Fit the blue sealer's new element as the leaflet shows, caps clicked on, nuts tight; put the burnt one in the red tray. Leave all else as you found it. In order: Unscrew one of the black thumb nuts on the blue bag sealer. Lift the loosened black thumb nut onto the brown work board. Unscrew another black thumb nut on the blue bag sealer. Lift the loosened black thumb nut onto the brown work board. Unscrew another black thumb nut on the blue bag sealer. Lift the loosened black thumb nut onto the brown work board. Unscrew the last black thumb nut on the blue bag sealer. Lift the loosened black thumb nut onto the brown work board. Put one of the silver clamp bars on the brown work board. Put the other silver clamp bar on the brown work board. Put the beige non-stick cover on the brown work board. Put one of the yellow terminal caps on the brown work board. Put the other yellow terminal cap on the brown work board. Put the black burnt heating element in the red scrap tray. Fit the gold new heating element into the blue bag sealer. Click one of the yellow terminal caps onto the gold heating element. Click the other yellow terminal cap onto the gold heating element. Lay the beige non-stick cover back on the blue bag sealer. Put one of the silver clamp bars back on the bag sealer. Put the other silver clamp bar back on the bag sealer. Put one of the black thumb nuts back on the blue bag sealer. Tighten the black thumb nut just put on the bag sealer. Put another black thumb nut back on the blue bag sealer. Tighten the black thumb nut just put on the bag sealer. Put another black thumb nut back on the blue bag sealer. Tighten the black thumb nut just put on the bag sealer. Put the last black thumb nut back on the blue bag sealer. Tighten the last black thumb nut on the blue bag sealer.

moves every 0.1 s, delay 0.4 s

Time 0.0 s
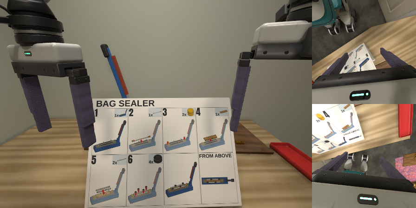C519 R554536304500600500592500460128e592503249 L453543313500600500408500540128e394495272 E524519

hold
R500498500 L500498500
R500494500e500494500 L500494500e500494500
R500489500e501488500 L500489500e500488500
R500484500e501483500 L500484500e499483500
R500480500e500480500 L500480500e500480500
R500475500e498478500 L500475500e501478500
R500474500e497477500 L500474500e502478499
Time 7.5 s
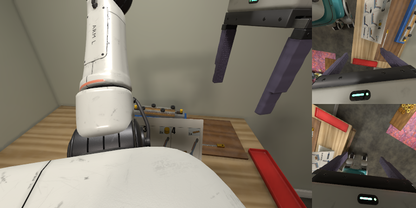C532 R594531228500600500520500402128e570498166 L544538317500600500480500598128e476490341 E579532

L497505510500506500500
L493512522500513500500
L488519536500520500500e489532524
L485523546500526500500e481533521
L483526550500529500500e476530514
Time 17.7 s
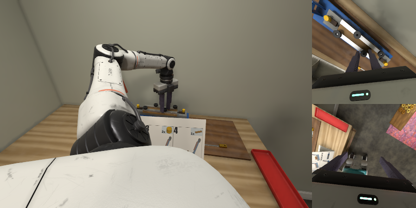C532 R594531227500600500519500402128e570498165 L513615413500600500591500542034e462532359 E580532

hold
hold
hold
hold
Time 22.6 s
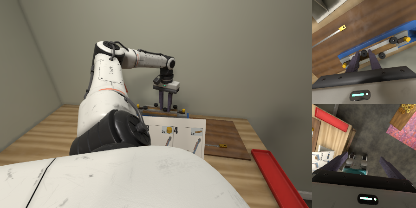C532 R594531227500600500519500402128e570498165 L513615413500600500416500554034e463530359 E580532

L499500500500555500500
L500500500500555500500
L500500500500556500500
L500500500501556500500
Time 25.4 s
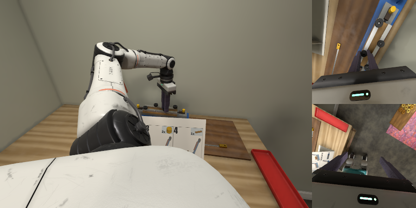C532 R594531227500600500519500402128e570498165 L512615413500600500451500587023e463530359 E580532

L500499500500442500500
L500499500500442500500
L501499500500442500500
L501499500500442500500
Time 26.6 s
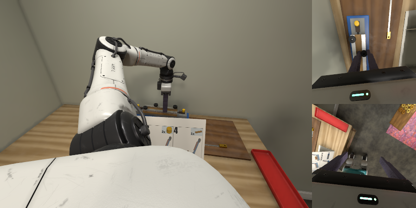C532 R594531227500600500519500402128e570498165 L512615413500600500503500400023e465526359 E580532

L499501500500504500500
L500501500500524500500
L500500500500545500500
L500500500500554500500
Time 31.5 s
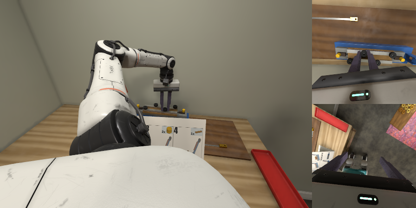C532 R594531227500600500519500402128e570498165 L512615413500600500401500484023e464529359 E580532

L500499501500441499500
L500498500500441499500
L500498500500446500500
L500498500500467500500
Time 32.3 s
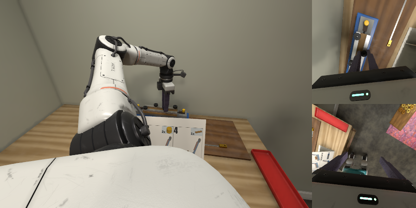C532 R594531227500600500519500402128e570498165 L512614413500600500530500404023e465526359 E580532

hold
L500493500500505500500
L500486499500512500500
L498487492500524500500
L496495484500537500500
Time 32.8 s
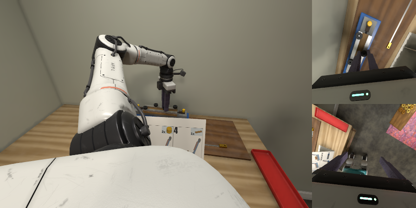C532 R594531227500600500519500402128e570498165 L512613413500600500533500406023e465526359 E580532

L495508481500545500500
L495519480499548500500
L496526482499549501500
L497528485500549501500
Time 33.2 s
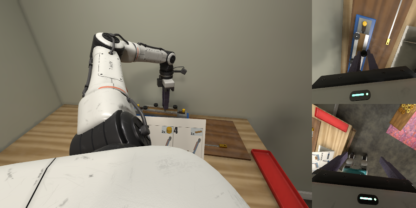C532 R594531227500600500519500402128e570498165 L512609411500600500506500400023e461522357 E580532

L497530489500550500500
L498531492500550500500
L499531496500548500500
L500529499500545500500
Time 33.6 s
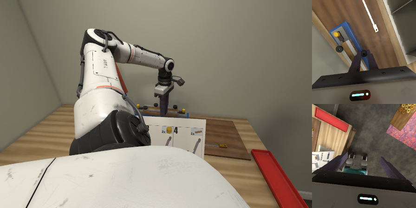C532 R594531227500600500519500402128e570498165 L510616403500600500445500417023e459522356 E580532

L500523500500537500500
L499517500500527500500
L499513500500515500500
L500509500500506500517
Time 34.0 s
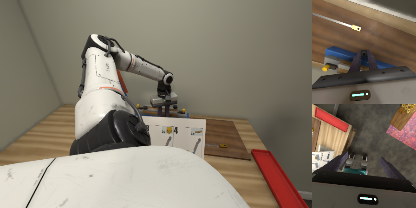C532 R594531227500600500519500402128e570498165 L509630400500600500403500478023e459526357 E580532

L500505500
hold
hold
hold
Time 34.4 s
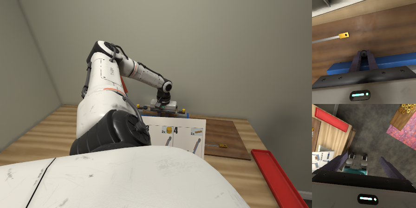C532 R594531227500600500519500402128e570498165 L509638400500600500402500520023e461530359 E580532

hold
L500490500500504500500
L500480500500511500500
L500473500500526500500
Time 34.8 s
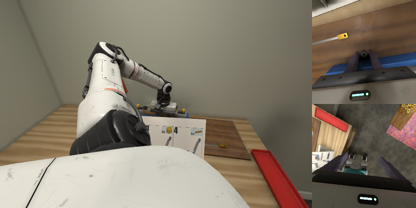C532 R594531227500600500519500402128e570498165 L509640400500600500402500521040e461531359 E580532

L500469500500540501500
L501465501500547501500
L503464502500550500500
L506466506500551500500
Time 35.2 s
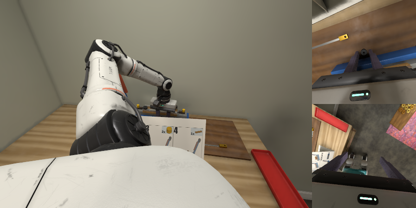C532 R594531227500600500519500402128e570498165 L509634400500600500406500534040e460529358 E580532

L510469512499551500500
L516476518499551501500
L521483523500550501500
L523490526500550500500
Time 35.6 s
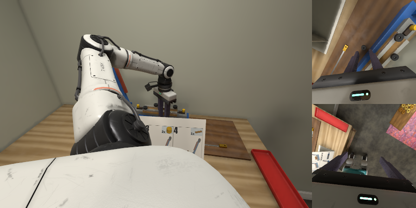C532 R594531227500600500519500402128e570498165 L510618401500600501452499588040e456525355 E580532

L523494527500551500500
L523497526501549500500
L521500523501544500500
L514505516501534500500
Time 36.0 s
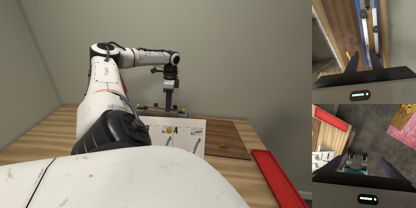C532 R594531227500600500519500402128e570498165 L518608409500600500528500596040e461531359 E580532

L507509508502523500500
L502506504502511500500
L500502502501503500500
hold
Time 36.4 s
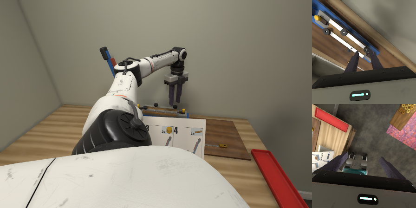C532 R594531227500600500519500402128e570498165 L527607419500600498583501556040e476545363 E580532

hold
hold
L500504500500504500500
L500509500500508500500
L500514500500506500500
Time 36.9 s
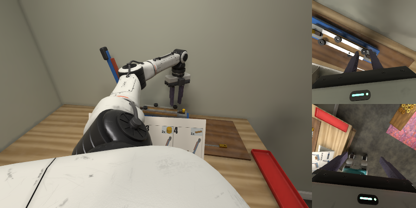C532 R594531227500600500519500402128e570498165 L528610421500600500591500542040e479547363 E580532

L500515501
L500509500
L500503500
hold
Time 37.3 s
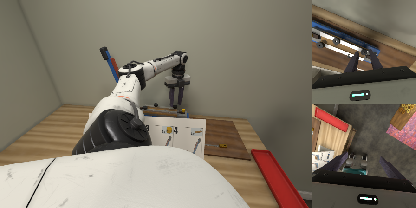C532 R594531227500600500519500402128e570498165 L528612421500600500593500536040e479547363 E580532

L500500500500500500473
hold
L500500500
hold
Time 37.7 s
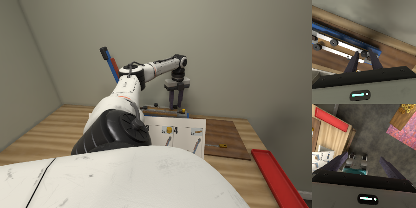C532 R594531227500600500519500402128e570498165 L528616421500600500594500535040e479548363 E580532

hold
hold
hold
hold
L501500500500477500500
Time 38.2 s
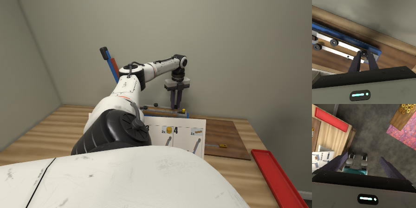C532 R594531227500600500519500402128e570498165 L528616421500600500594500535024e479548363 E580532

L501500500500454500500
L501500500501446500500
L501500500501445500500
L501500501500445499500
L501500501500445499500
L501500501501445500500
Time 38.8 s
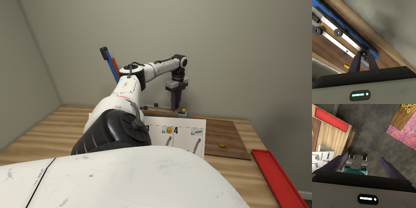C532 R594531227500600500519500402128e570498165 L528616421499600500561500579024e479548363 E580532

L501499501501445500500
L501499501501445499500
L501499502501446499500
L501499502501446500500
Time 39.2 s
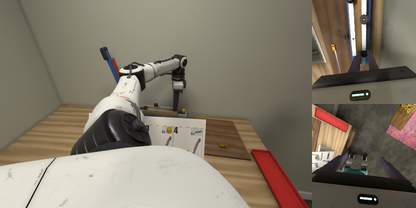C532 R594531227500600500519500402128e570498165 L527616421500600500492500600024e480548363 E580532

L501499502501445500500
L501499502501445500500
L501499502501445499500
L500499502501445499500
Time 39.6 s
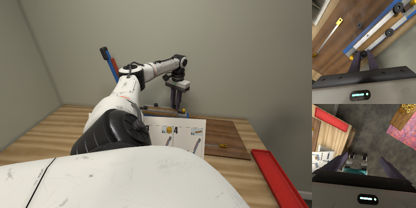C532 R594531227500600500519500402128e570498165 L528616421500600500421500561024e479548363 E580532

L500499502501445500500
L500499502501445500500
L500499502501445499500
L500499502501445499500
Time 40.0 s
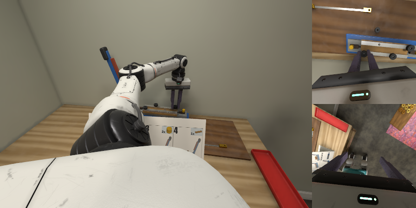C532 R594531227500600500519500402128e570498165 L528616421500600500402500482024e479549363 E580532

L500499502501449500510
L500499502501469500500
L499499501501490500500
hold
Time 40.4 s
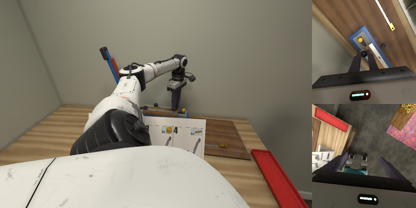C532 R594531227500600500519500402128e570498165 L528616421500600500448500415024e479549363 E580532

hold
hold
hold
hold
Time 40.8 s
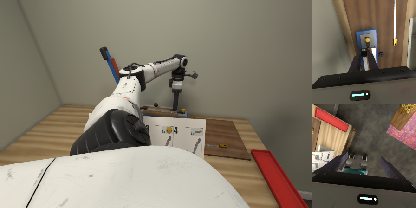C532 R594531227500600500519500402128e570498165 L528616421500600500484500401024e479549363 E580532

L501500500500500500500
L501501500
L501501500500504500500
L500500500500523500500
L500500500500544500500
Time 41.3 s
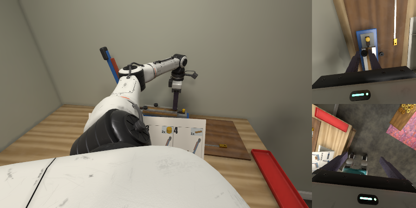C532 R594531227500600500519500402128e570498165 L527615421500600500483500401034e479549363 E580532

L500500500500553500500e498496501
L500500500500554500500
L500499500500554500500
L500500500500555500500
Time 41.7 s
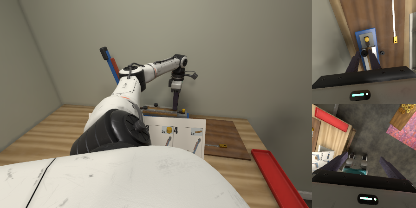C532 R594531227500600500519500402128e570498165 L528615421500600500469500405034e480549363 E580532

L500500500500555500500
L500500500500554501500
L500500500500554501500
L500500500500554500500
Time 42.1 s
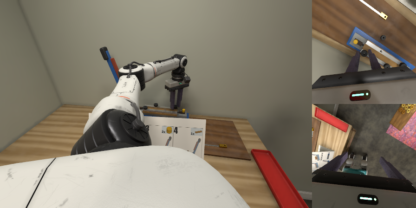C532 R594531227500600500519500402128e570498165 L528615421500600500409500458034e479548363 E580532

L500500500500555500500
L500500500500555500500
L500500500500554501500
L500500500500554501500
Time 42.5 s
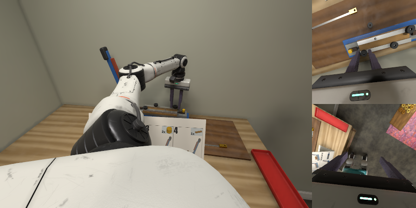C532 R594531227500600500519500402128e570498165 L528615421500600500408500540034e479548363 E580532

L500500500500555500500
L499501500500555500500
L500500500500554500500
L501500500500554500500
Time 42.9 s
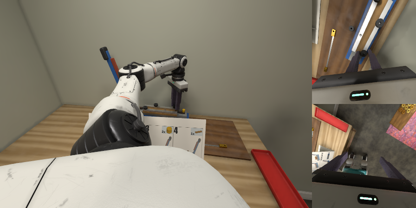C532 R594531227500600500519500402128e570498165 L528615421500600500468500595034e479548363 E580532

L500500500500555500500
L500500500500551500479
L500499500500531500500
L500500500500510500500
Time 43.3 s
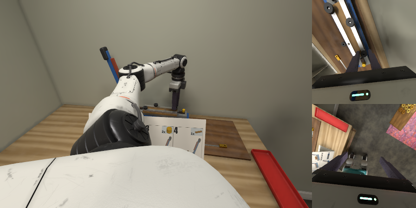C532 R594531227500600500519500402128e570498165 L528616421500600500549500587034e479548363 E580532

hold
L500500500500500500500
hold
L500500500500496500500
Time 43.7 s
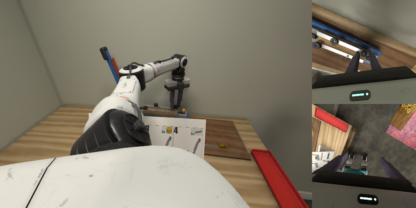C532 R594531227500600500519500402128e570498165 L528615421500600500593500536034e479549363 E580532

L500500500500477500500
L501500500500456500500
L501500500500447500500
L501500500500446500500
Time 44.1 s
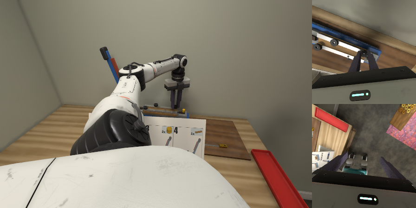C532 R594531227500600500519500402128e570498165 L528615421500600500594500535024e479549363 E580532

L501500501500446500500
L501500501500445500500
L501500501500445500500e499496501
L501500501501445500500
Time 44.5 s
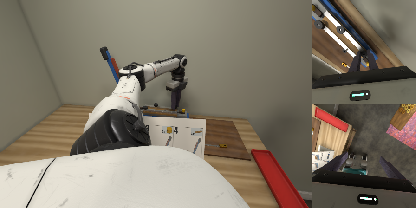C532 R594531227500600500519500402128e570498165 L528615421500600500552500585024e479549363 E580532

L501500501501445500500
L501500501501446499500
L501500502501446499500
L501500502500445500500
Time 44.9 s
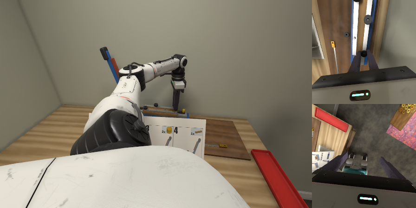C532 R594531227500600500519500402128e570498165 L527615421500600500482500598024e479548363 E580532

L501500502500445500500
L501500502501445500500
L500500501501445500500
L500500501501446500500
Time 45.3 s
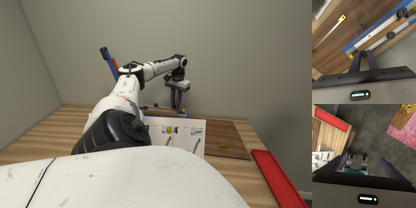C532 R594531227500600500519500402128e570498165 L528615421500600500415500553024e479548363 E580532

L500500501501446500500
L500500501501445500500
L500500501501445500500
L500500501501449500511
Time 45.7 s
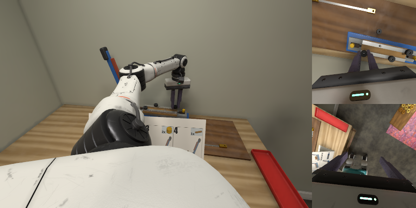C532 R594531227500600500519500402128e570498165 L528615421500600500404500471023e480548363 E580532

L500500501501469500500
L500500501501490500500
hold
L500500500500500500500
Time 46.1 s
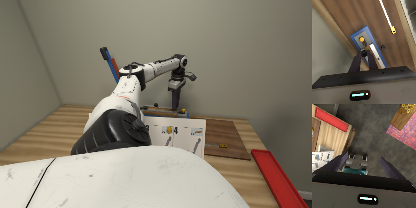C532 R594531227500600500519500402128e570498165 L528615421500600500457500410023e479548363 E580532

hold
hold
L500500500500523500500
L500500500500547500500
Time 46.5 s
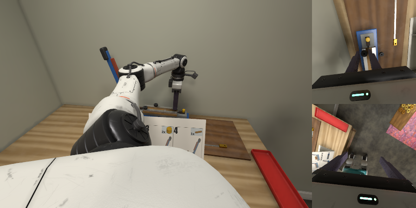C532 R594531227500600500519500402128e570498165 L528615421500600500484500401034e479548363 E580532

L500500500500554500500
L500500500500554500500
L500500500500555500500
L500500500500555501500
L500500500500554501500
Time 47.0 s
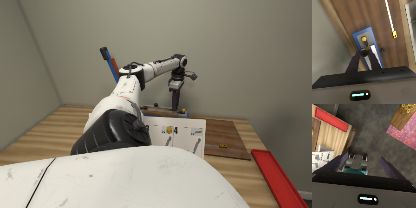C532 R594531227500600500519500402128e570498165 L528615421500600500451500413034e479548363 E580532

L501500500500554500500
L500500500500555500500
L500500500500555500500
L500500500500554500500
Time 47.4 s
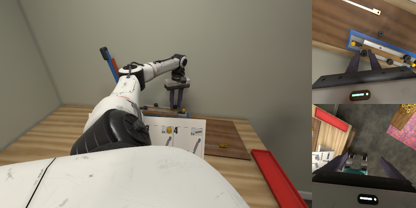C532 R594531227500600500519500402128e570498165 L528615421500600500401500489034e479549363 E580532

L500500500500554501500
L499500500500555501500
L500500500500555500500
L500500500500554500500
